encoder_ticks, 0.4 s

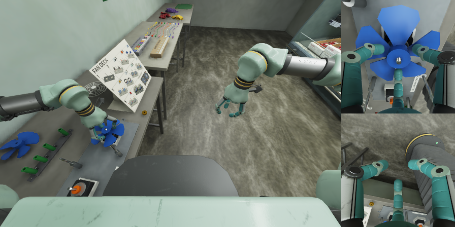R joints 104 53 -104 116 -115 101 50, 442 -259 175, 0 0 -100, -94 35 0, 43, tips 0 -29 146, 26 15 146, -26 15 146. L joints 92 68 -102 126 -124 95 -35, 382 318 97, 1 -3 -100, 42 -91 3, 58, tips 0 37 146, 32 -18 146, -32 -18 146. Torso joints 478. Base. Head 0 52. Camera 101 0 587, 62 0 -79, 0 -100 0
3235,2647,869,3364,745,3201,2622,43,0,-29,146,26,15,146,-26,15,146,3093,2816,884,3478,637,3126,1649,58,0,37,146,32,-18,146,-32,-18,146,478,0,0,2048,2049,2636

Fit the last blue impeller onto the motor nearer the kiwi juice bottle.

3236,2647,870,3365,744,3201,2622,43,0,-30,146,26,15,146,-26,15,147,3188,2857,908,3474,685,3228,1554,59,0,38,146,33,-19,147,-33,-19,147,478,0,0,2048,2049,2636
